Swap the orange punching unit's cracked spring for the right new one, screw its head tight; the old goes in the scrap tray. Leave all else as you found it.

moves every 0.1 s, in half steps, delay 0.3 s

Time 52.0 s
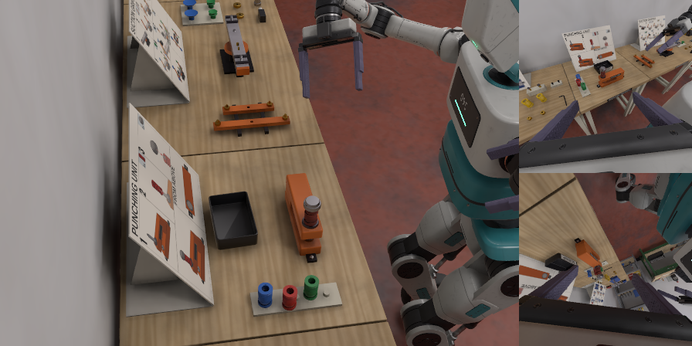C544 R546725554505565424588461472128e588727646 L612706459425561526525489596128e696727415

hold
B501500505
B504500518
B509500535
R499500497 B512501550
B515501560
R499500497 L503500499 B516501565
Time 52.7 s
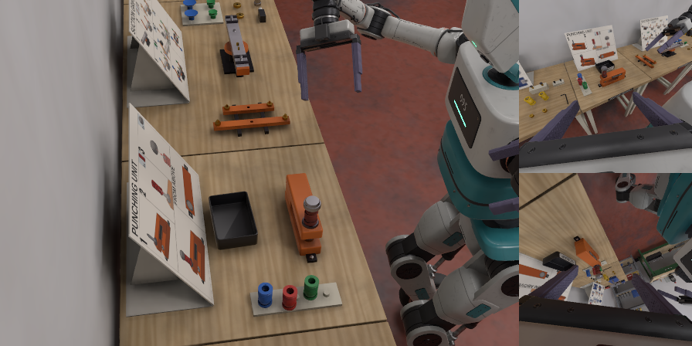C544 R545725552506564424589461474128e585727645 L614706459425561525523489597128e698727416

B516501565
L500500500 B514501560
B512500550
R502500501 B508500536
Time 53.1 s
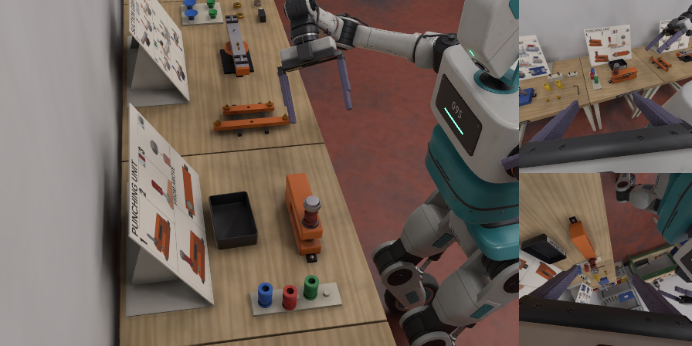C544 R537725528521565427592461492128e560726630 L622706451421561510504489599128e712727424

B504500519
L500500500
R500498503
L499500501
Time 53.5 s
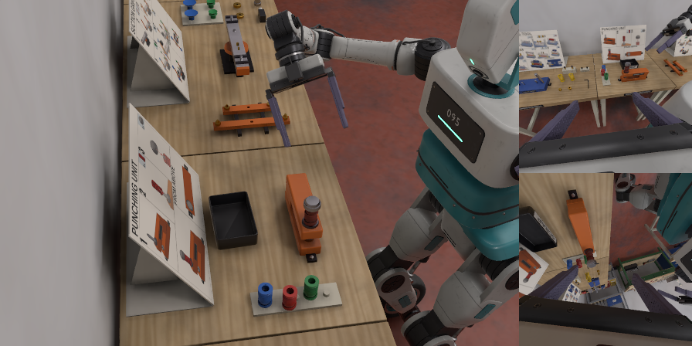C544 R534725512531565430592461505128e541726613 L629706446421561499490489599128e723727433

hold
hold
R498506487508510488497 L497516513505516491495
R497512473520524475490 L492534525511534478483
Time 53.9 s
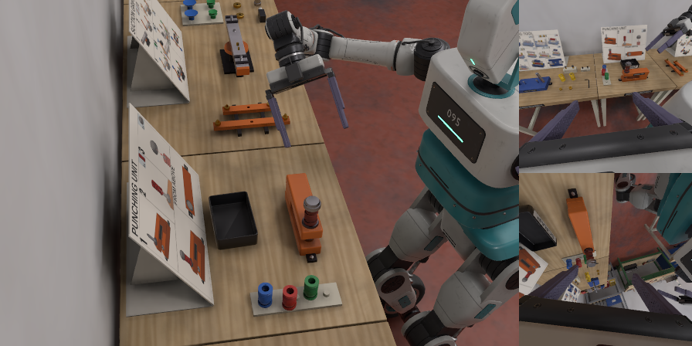C544 R534725512531565430592461505128e541726612 L629706446421561499490489599128e723727434

R497516458530536463500 L485542529519548466500
R498518451537544455494 L479542527524554457476
R499518453537546458500 L466540505516542452500
R500518460536544465500 L452540482504526453500
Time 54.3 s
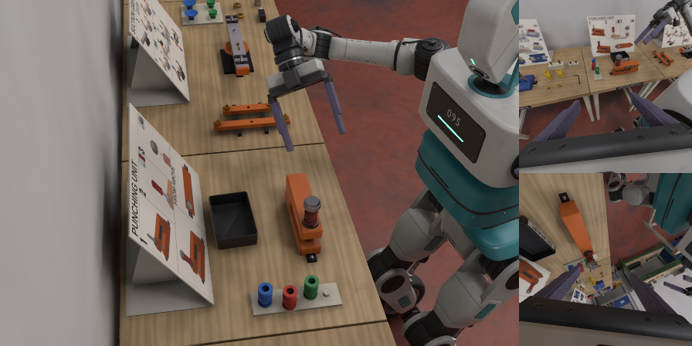C544 R534726509531566432588453494118e540725610 L628710449426567511501486599120e721725429

R502518464535544470494 L439544470495510458491
R502518464538548469500 L424554459482494468500
R502518462541552472493 L409558455473484479494
R503518463544558475500 L395558458470476492500
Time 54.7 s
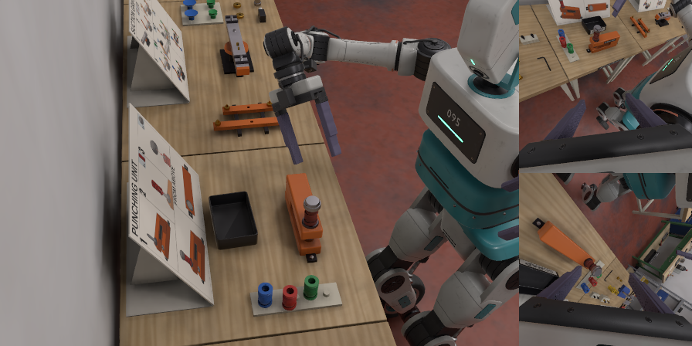C544 R534731498532575443558436449106e536719598 L620720449465585538523468592087e702712408

R502518467545562476493 L384554465468472503495
R503518473544564480500 L380546476468470515500
R500518476543566487494 L376538486473468524496
R497516482542570492500 L378526499481468531500
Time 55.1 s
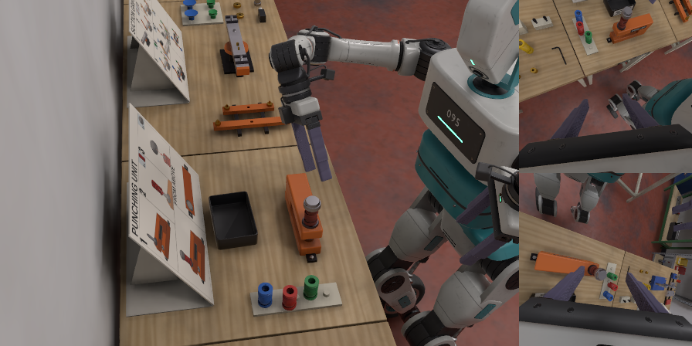C544 R534735490528585456517451415092e535711586 L599733441474595519508483598076e663718393

R496514486541570496493 L391512508486472533500e465474504
R494516489538570502500 L416502511492478530500e482470503
R494514492536572505494 L444496509496486523500e480490504
R494510495530568508500 L472496505499494513500
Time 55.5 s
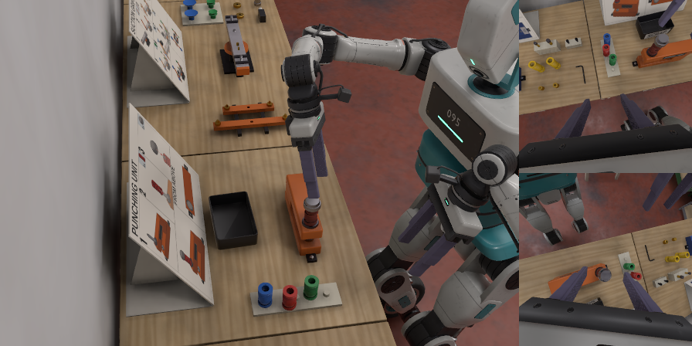C544 R534739486519595474466481408079e537702573 L573741440459591496488499599072e641723394

R493508499526560513497
R494504500519548512500 L500498500
R496502502512532508500
R496502502504514504500
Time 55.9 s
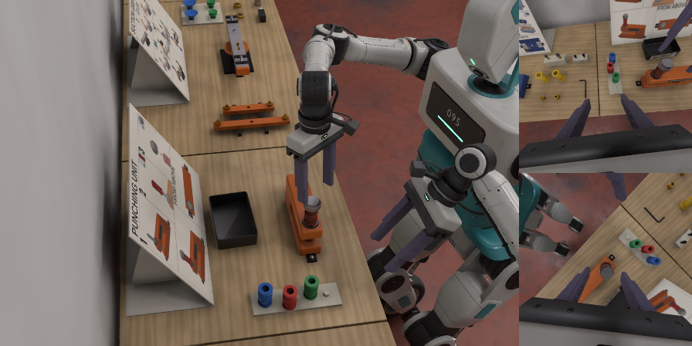C544 R532741484506600493425500434070e541695562 L563741441449585489479500598072e637719395

hold
R500498500500500500500
hold
R501500499
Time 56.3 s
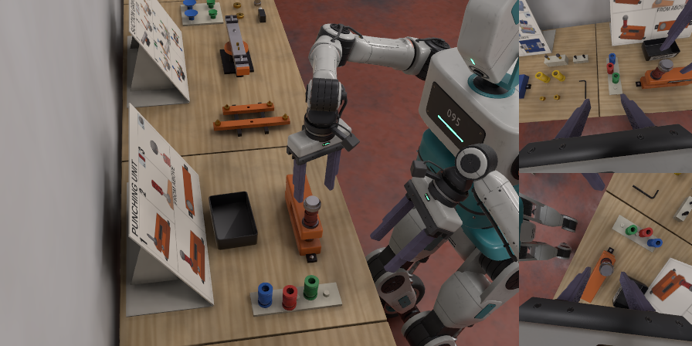C544 R532742484500600500413500451070e544692557 L563741441448585489479500598072e637719395

hold
R500502500500500500496
R500512500
R499528499500500500488
R497542497
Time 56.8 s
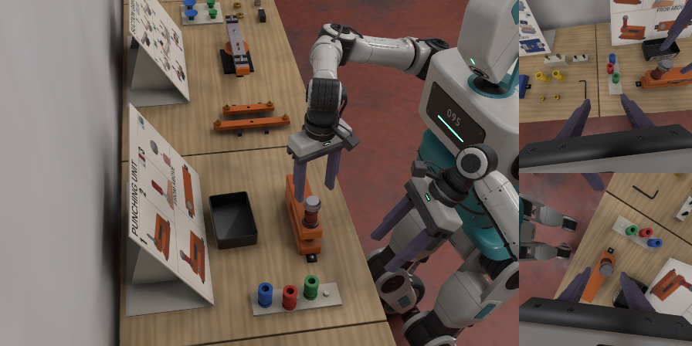C544 R532742484500600500413500451070e544692557 L563741441448585489479500598072e637719395

R500548497500500500494
R500544500
R500536500
R499522499
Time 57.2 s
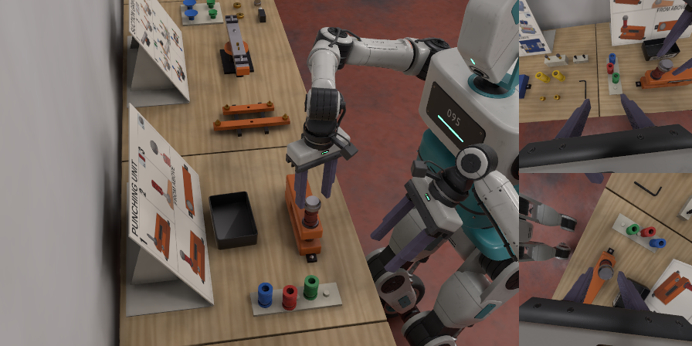C544 R531747484500600500413500451058e543694557 L563741441448585489479500598072e637719395

R500510500
hold
R500500500500500500477
hold
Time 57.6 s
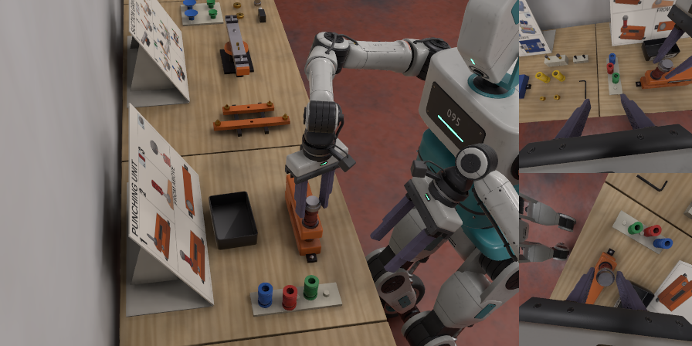C544 R531755484500600500413500451052e541698558 L563741441448585489479500598072e637719395

hold
hold
hold
hold
